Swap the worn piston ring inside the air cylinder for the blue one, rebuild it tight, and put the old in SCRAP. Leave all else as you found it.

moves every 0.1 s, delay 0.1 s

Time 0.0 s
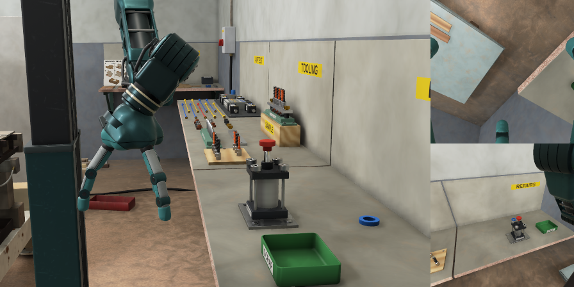C512 R464564453500600500599500517148t500416653i573542653m427542653e463521518

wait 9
R501500500
R507500499500497500500t500506500i495497500m505497500
R515501499500492500500t500512500i490494500m510494500
R530502499500485499500i490494500m510494500
R544503499501479499500t500509500i491495500m509495500
R556503502501474499500t500506500i491495500m509495500
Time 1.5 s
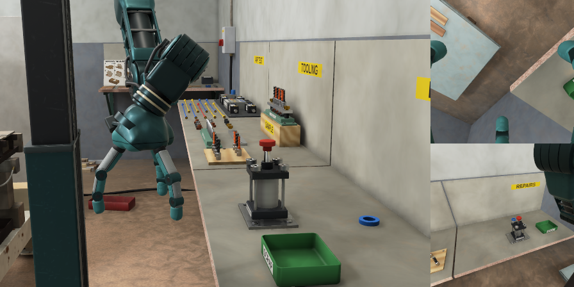C512 R473565453501600500595499533128t500427653i563536653m437536653e468520519

R563503505501472498500t500505500i491495500m509495500
R565504510500471498500t500505500i491495500m509495500
R564504514500471499500t500507500i491495500m509495500
R563503518500471499500t500508500i491495500m509495500
R562502521501472499500t500508500i490494500m510494500
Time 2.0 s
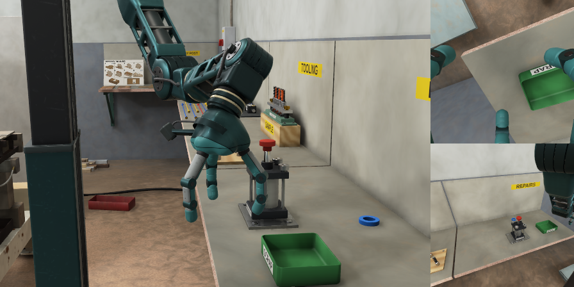C512 R507567457501600503565497576103t500437653i550529653m450529653e482518524

R561503525501473499500t500508500i490494500m510494500
R560503528500473499500t500508500i490494500m510494500
R557503531500473498500t500508500i490494500m510494500
R555503535500474499500t500508500i495497500m505497500
R553503539500475499500t500511500i496498500m504498500
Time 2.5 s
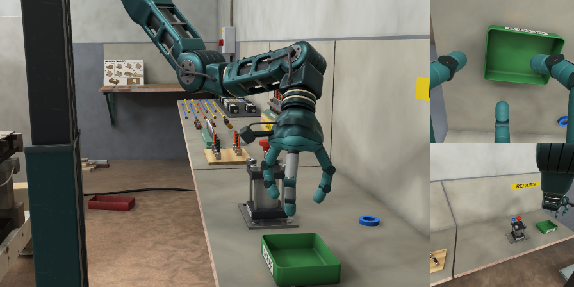C512 R539569471500600504520496598073t500449653i536521653m464521653e495515532

R552502541500475499500t500512500
R549502543500475499500t500510498i484491495m516491495
R546502546499475499500t500502500i499499500m501499500
R543502549499476499500t500501500
R541502551500477499500i507504502m493504502
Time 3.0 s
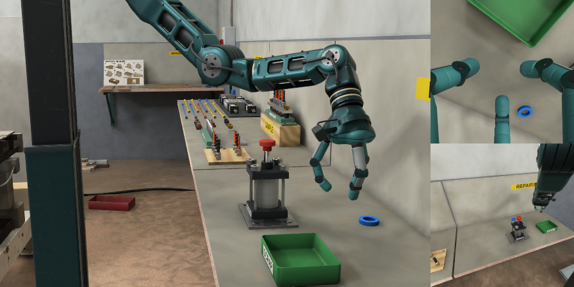C512 R566570494499600503473497596052t500461652i527516651m473516651e505512543

R539501553500477499500
R536501555499477499500
R533502557499477498500
R530502557499478498500
R524501553500480499500
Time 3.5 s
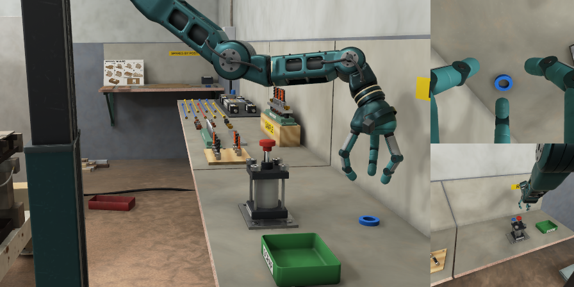C512 R586571523499600501435499576059t500462653i533519653m467519653e512510556

R519500546500483499500
R512501533500489499500
R507501520500493500500
R503500509
hold
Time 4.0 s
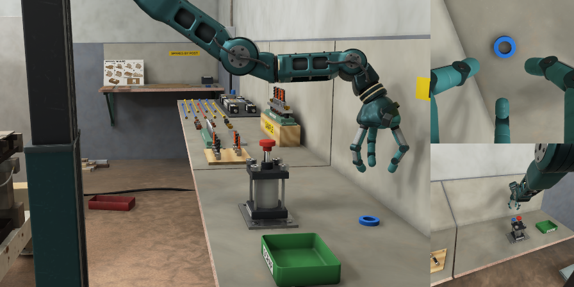C512 R594571542500600500419500559059t500462653i533519653m467519653e515508563

hold
hold
R500502500
R500508500e499509500
R500515500e499518500
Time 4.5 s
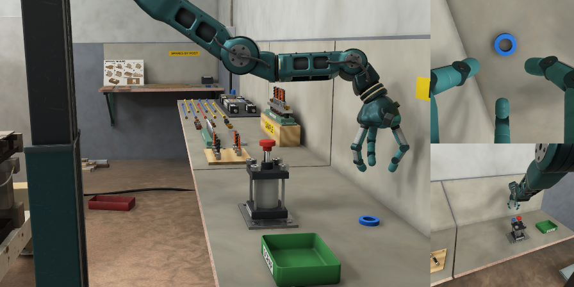C512 R594572542500600500419500559059t500462653i533519653m467519653e515509562

R499523500e499524500
R500526500e500523500
R500527500e500522500
R501523500e500521500
R500522500e500522500
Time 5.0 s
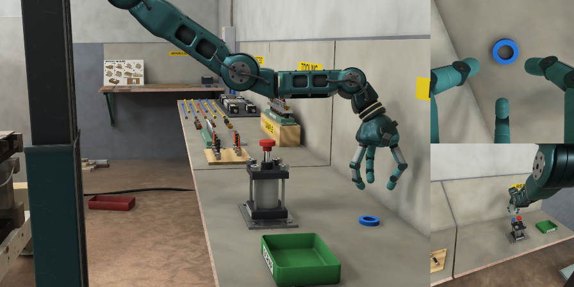C512 R594585542500600500419500559059t500462653i533519653m467519653e515521562

R500522500e499522500
R500521500e499522500
R500516500e499523500
R500508500e499516500
hold
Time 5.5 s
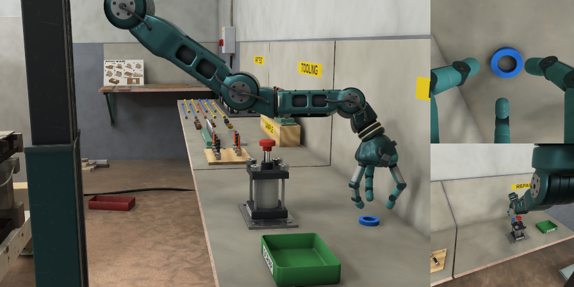C512 R594595542500600500419500559059t500462653i533519653m467519653e515532563

hold
hold
R500501500
hold
R499505501
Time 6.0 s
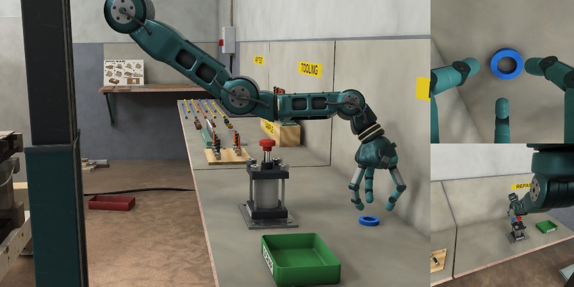C512 R594595542500600500419500559059t500462653i533519653m467519653e515532563

R496511501
R495517501
R496520501
R497518500
R499513500
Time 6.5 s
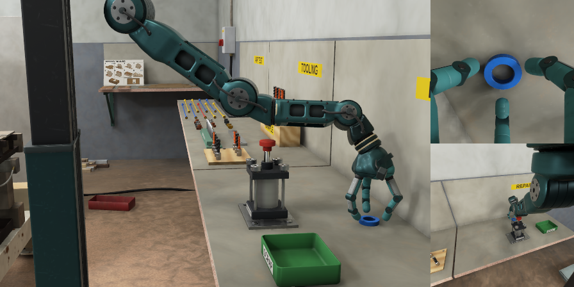C512 R592603542500600500419500559059t500462653i533519653m467519653e514533563

R500507500
hold
hold
Rt500504500i496498500m504498500
Rt500505500i495497500m505497500
Rt500505500
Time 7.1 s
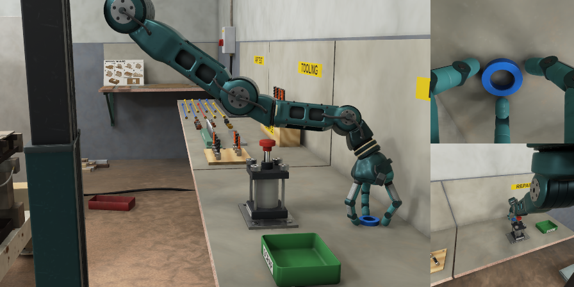C512 R592605542500600500419500559057t500464653i532518653m468518653e514532563

Rt500505500i495497500m505497500
Rt500505500i495497500m505497500
Rt500505500
Rt500501500i499499500m501499500
Rt500505498i493496497m506496497
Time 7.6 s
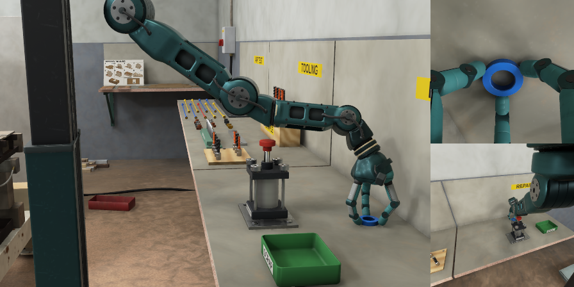C512 R592605542500600500419500559046t500469653i527516653m473516653e514532563

Rt500509496i488493495m512493495
Rt500512496i485491494m515492494
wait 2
R500500500
R500495500i487492495e499495500
R500487500e499487500
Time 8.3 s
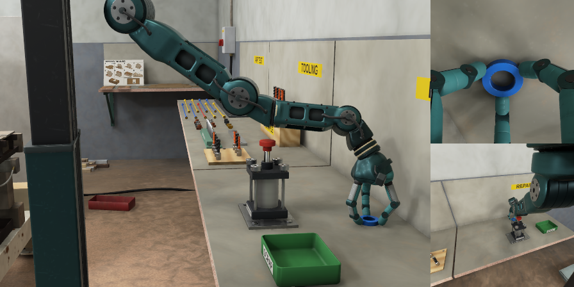C512 R592604542500600500419500559043t500471652i526515652m474515652e514532563

R500479500e498483500
R500475500e498483500
R500477500e498484500
R500482500e499483500
R500485500e499482500
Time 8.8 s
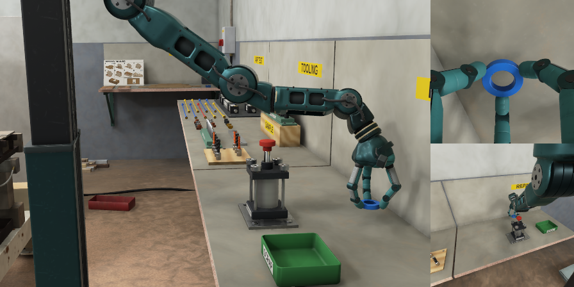C512 R592593542500600500419500559043t500471652i526515652m474515652e514523563

R500484500e499482500
R500482500e499482500
R500482501e499482500
R500482501e499482500
R500484500e500481500
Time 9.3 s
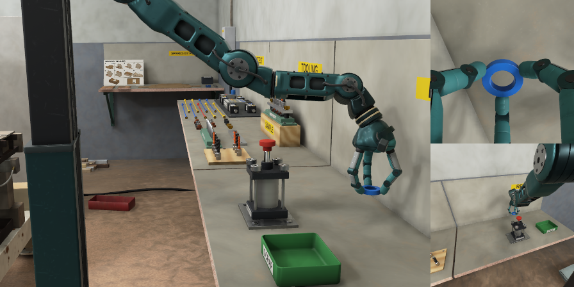C512 R592584543500600500419500559043t500471652i526515652m474515652e514514563

R500490500e501481500
Re501488500
hold
hold
hold
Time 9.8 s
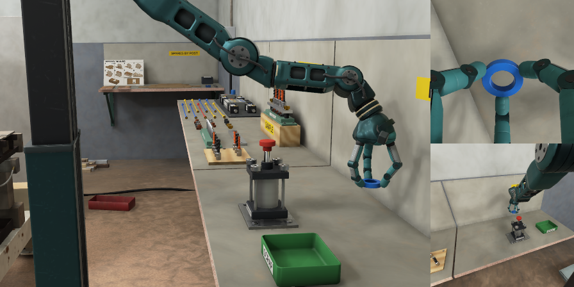C512 R592581543500600500419500559043t500471652i526515652m474515652e514509563

hold
R493501497500503500500
R486503494500507500500
R477506491500512500500
R472506488500515500500
R468507487500517500500
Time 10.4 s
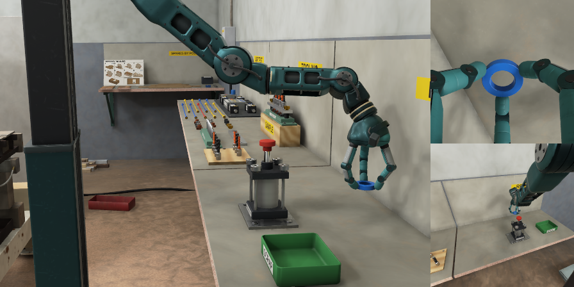C512 R585583540500600500427500569043t500471652i526515652m474515652e506518563

R468507487500518500500
R467508487500518500500
R467508486499517500500
R468508486499517501500
R468508487500518501500
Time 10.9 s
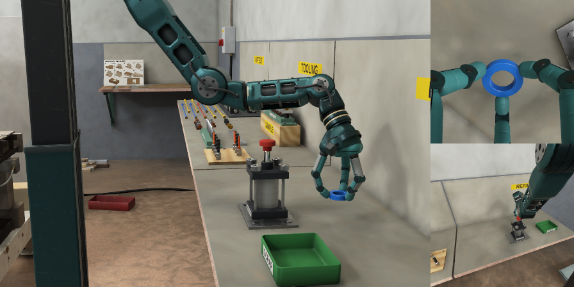C512 R567587533501600500453501588043t500471652i526515652m474515652e493528563

R467508487500518500500
R467508487500517500500
R469508487500516501500
R471507488500516501500
R478505491500512501500
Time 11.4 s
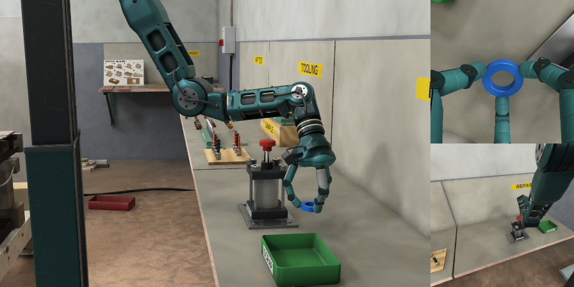C512 R550591526501600500483500599043t500471652i526515652m474515652e483534562

R486504494500508500500
R493502497
R498500499500501501500
R500499500
hold
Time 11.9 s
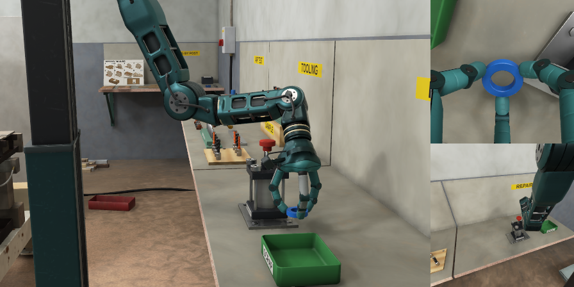C512 R545592524500600500494500600043t500471652i526515652m474515652e481535562

B499500500
B491500500
B477500500
B461500500
B450500500
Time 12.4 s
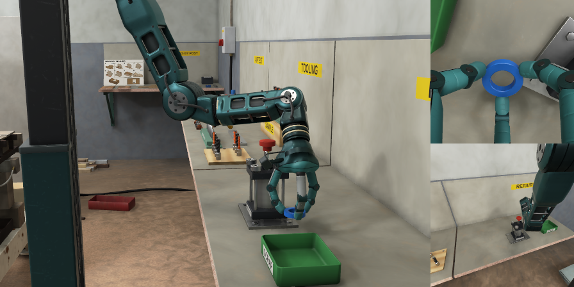C512 R540593523499600500494500600043t500471652i526515652m474515652e472535560

B445500499
R497498499500500499500 B447500499
B455500500
R504502501 B467500500
B483500500
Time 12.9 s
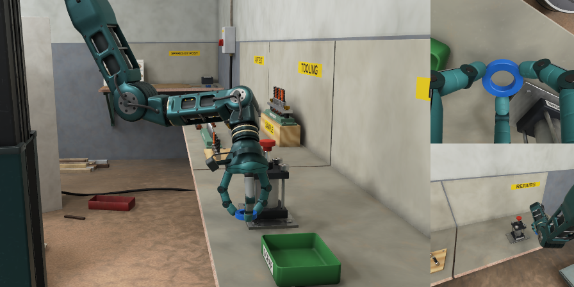C512 R511592518501600500494500600043t500471652i526515652m474515652e447535556

hold
hold
hold
hold
hold
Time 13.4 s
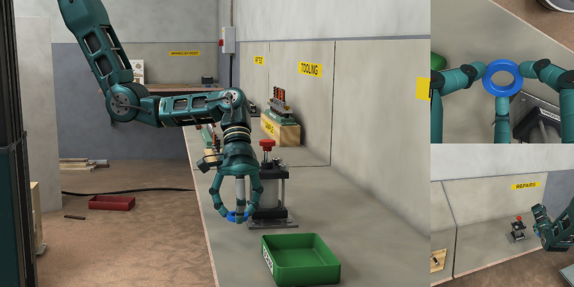C512 R511593518500600500494500600043t500471652i526515652m474515652e446535556

hold
hold
hold
R501509500
R500518500
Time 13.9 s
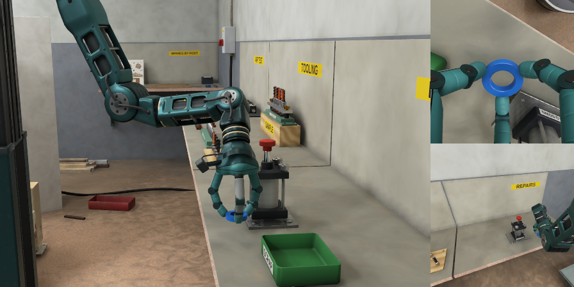C512 R510593518500600500494500600043t500471652i526515652m474515652e446535556

R499523500
R499524500
R500520500500500500500
R501514500
R500507500
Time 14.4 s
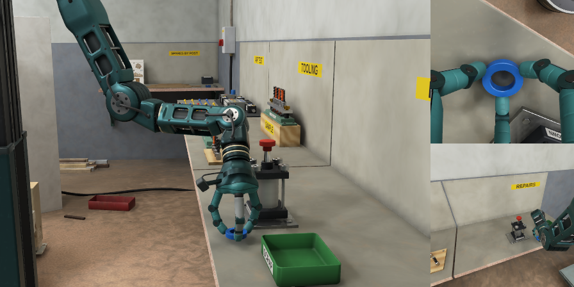C512 R510604518500600500494500600043t500471652i526515652m474515652e447534555

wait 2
Rt500506498i493496498m507496498
Rt500501500i500500501m501500500
R500500500t500499500i501500500m499500500
Rt500498500i502501500m499501500
Rt500498500i502501500m498501500
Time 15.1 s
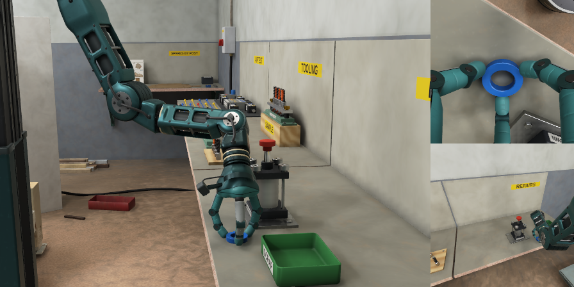C512 R510605517500600500494500600047t500468653i528516652m473516652e447534555

Rt500497500i502501500m498501500
Rt500494500i505503500m495503500
Rt500494500i506503500m494503500
Ri506503500m494503500
Rt500499500i504503500m495503500
Rt500501500
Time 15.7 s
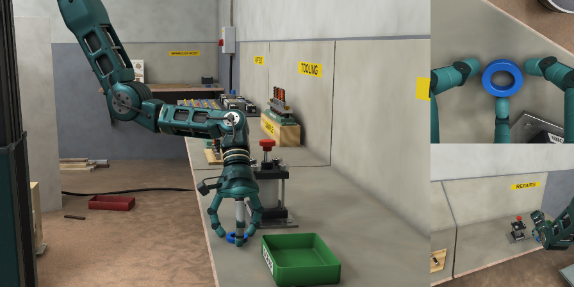C512 R510605517500600500494500600060t500462653i533519652m467519652e447534555

Ri501500500m499500500
R500494501500499500500t500505499i495497499m505497499
R500483501500497500500t500508498i489493498m512493498
R501470502500494500500t500511497i485491496m515491496
R502458504500491500500t500497501i502501501m498501501
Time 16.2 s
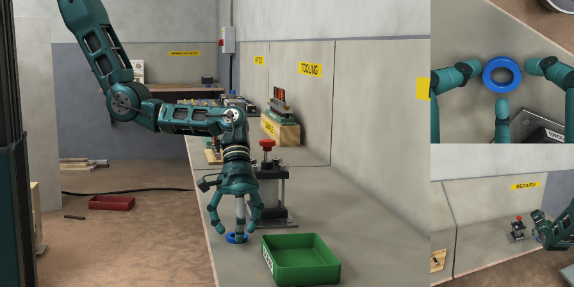C512 R510600518500600500491500600048t500468651i528516651m472516651e446535556

R504452507500488500500
R505452510500487500500t500492502
R508453514500486501500
R511454519501486501500
R513458524501486500500
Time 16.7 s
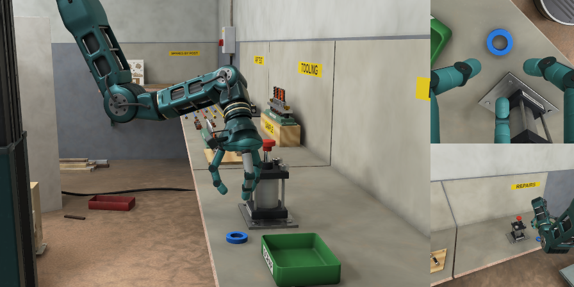C512 R513575523500600499468501595057t500463653i532518652m468518652e447535558

R515461528500486500500
R517465532500486501500
R519469535501487500500
R520472537501487500500
R520473537500487500500
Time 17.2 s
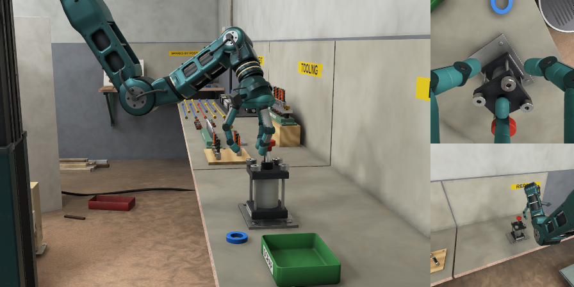C512 R522556540500600500445500584057t500463653i532518652m468518652e457530562

R519476536500488500500
R517482533500489500500
R513491525501491500500
R508502515501492500500
R503507506501494500500
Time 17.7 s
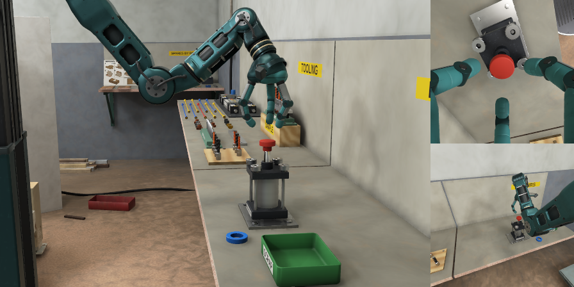C512 R531547556500600500430500571057t500463653i532518652m468518652e463526568

hold
R500501500
hold
hold
R499508499
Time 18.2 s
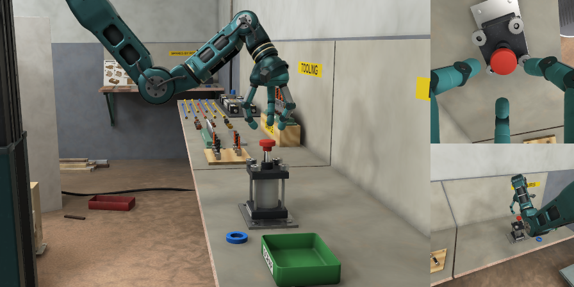C512 R532548557500600500427500568057t500463653i532518652m468518652e463526568

R498516499
R498520499
R499520499
R499518499
R500515500499500500500
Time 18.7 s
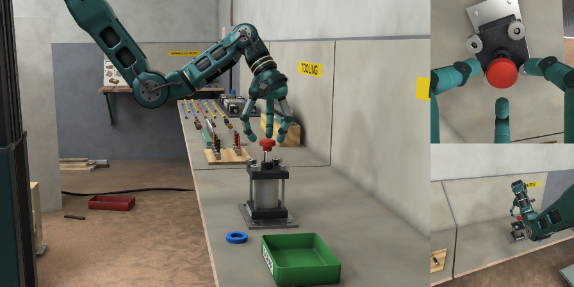C512 R531558556500600500427500568057t500463653i532518652m468518652e459529568

R500509501
hold
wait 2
Rt500505500i496498500m504498500
hold
Rt500505500i496498500m504498500
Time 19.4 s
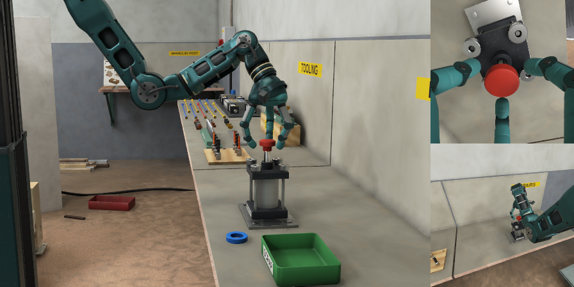C512 R531560556500600500427500568054t500465653i531518652m469518652e458530568

Rt500505500i496498500m504498500
Rt500505500i496498500m504498500
Rt500505500i496498500m504498500
Rt500505500i496498500m504498500
Rt500501500i496498500m504498500
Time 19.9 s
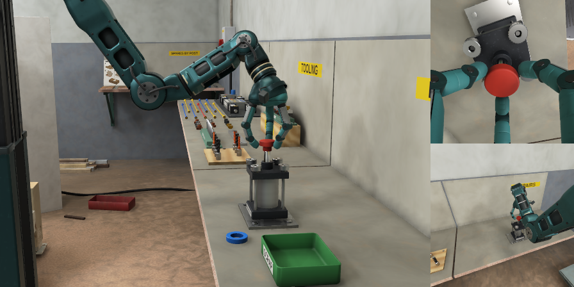C512 R531560556500600499427500568040t500472653i525514652m475514652e458530568

Ri496498500m504498500
Ri499500500m504498500
R500500500t500508497i492495497m508496497
Rt500523490i475485486m524486486
Rt500529485i467481478m532482478
Rm531482479
Rt500527486
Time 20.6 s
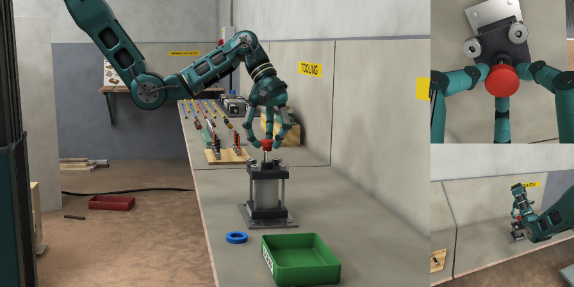C512 R531560556500600499427500568033t500475652i522513652m479512652e458530568

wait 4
R500499500
R500498500
hold
hold
R500493500
R500488500
R499486500t500528485i467480477m532481478
R499488500t500527486i467481478m531482479
R500488500t500526487i469481479m530483480
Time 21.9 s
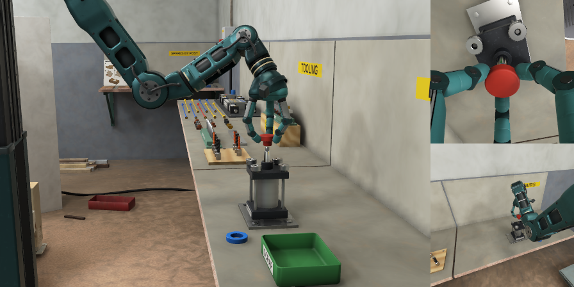C512 R531556556500600500427500568033t500475652i522512652m479512651e460528568

R501487500i469481479
R500488500
R500489500
R500493500
R500497500
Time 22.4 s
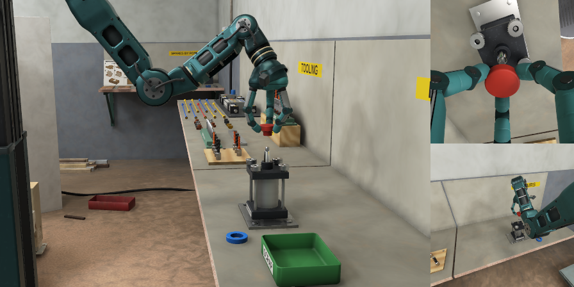C512 R531549556500600500427500568033t500475652i522512652m479512651e462527568

hold
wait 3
R500501500
hold
hold
hold
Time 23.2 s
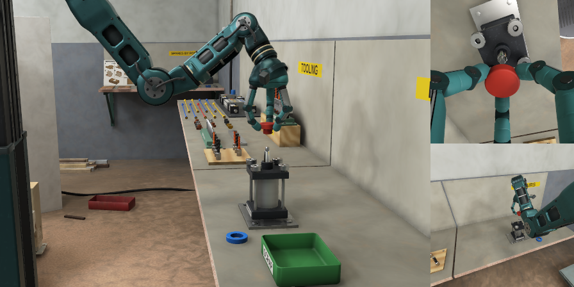C512 R531550556500600500427500568033t500475652i522512652m479512651e462527568

R499494505500497500500
R497490513500495500500
R495499527500493500500
R493512539500492500500
R492521546500491500500
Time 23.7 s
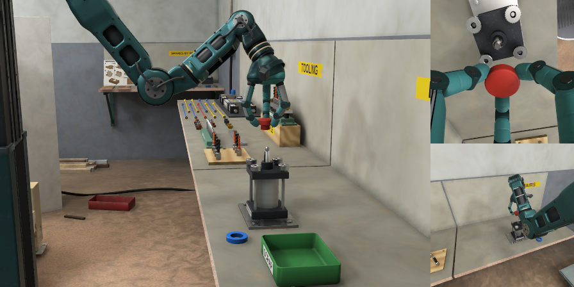C512 R529550567500600499421500561033t500475652i522512652m479512651e460528572

R492525549500491500500
R492526550501490500500
R492526549501490500500
R491526548501490500500t500530484i465479475m534480476
R491526548500491500500t500526487i469481479m530483480
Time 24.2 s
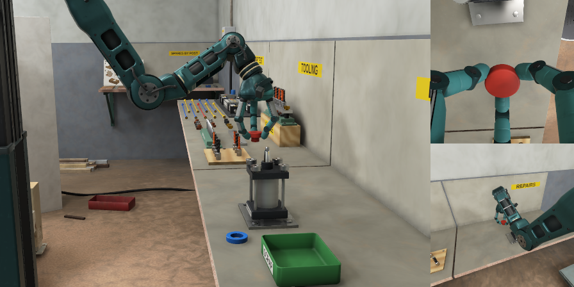C512 R525563593500600500411500545033t500475652i522512652m479512651e452531581

R491525549500491500500t500529484i465479475m534480476
R492525550501490500500i466479475m533481476
R492525550501490500500i465479475
R492526549501491500500t500533481i462477470m537479471
R492526549501491500500t500535478i459475465m540477466
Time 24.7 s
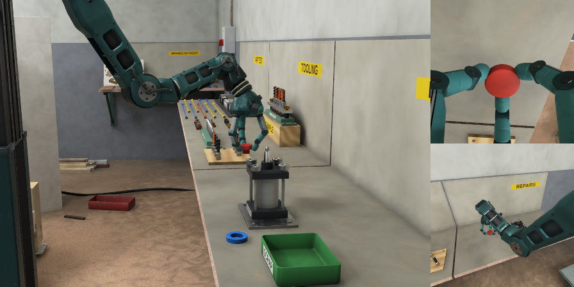C512 R521577620499600500404500529032t500475652i522512652m480512651e450530591

R491526548500491500500i459475465m540477467
R492528547500491499500i459475465
R492531544501491499500t500535479i459475465
R494535536501490500500
R496537527501490500500
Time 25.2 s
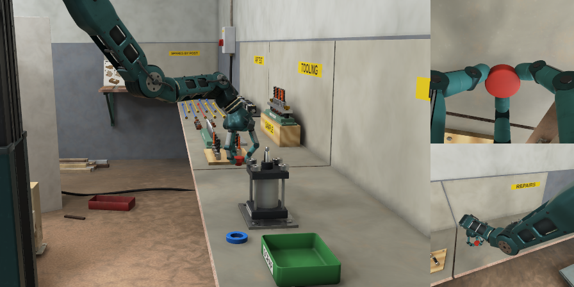C512 R517594644499600499401500512032t500476651i522512652m480512651e452524603

R498530514501493500500
R499520504501496500500
R500510500i459475465
Rt500530483i464477472m535480474
R500501499t500527486i467479476m532482478
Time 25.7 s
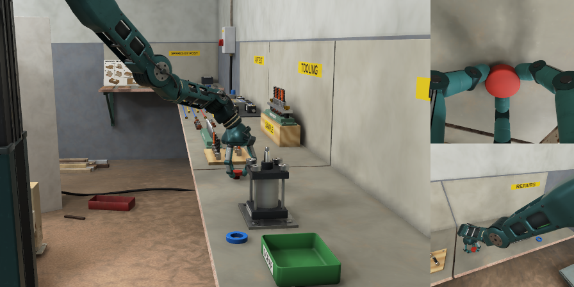C512 R517603648499600500400499505032t500476652i522512652m480512651e455519607

Rt500526487i468480477m531482479
Rt500520492i476484486m523487487
Rt500507498i491494497m509495497
Rt500500499i500500501m500500501
Rt500499499i501500500m499500500
Rt500499499i501501499m499501499
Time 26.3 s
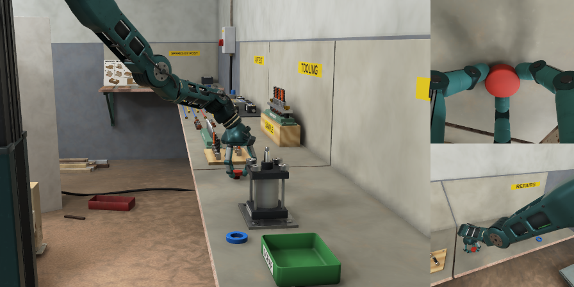C512 R517603648500600500400500505036t500474652i523513653m478513652e455519607

Rt500499500i501501499m499501499
Rt500496500i504502500m496502500
R500500500t500494500i505503500m495503500
Rt500495501m495503501
Rt500498501i502501501m497502501
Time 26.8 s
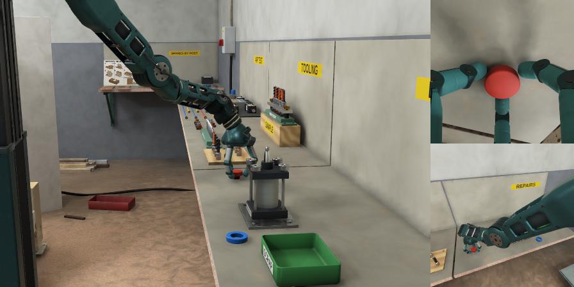C512 R517603648499600500400499505046t500468652i527516652m474515652e455519607

hold
hold
R500498500
R500490499500502499500
R501481498500505499500
R502473492500510500500
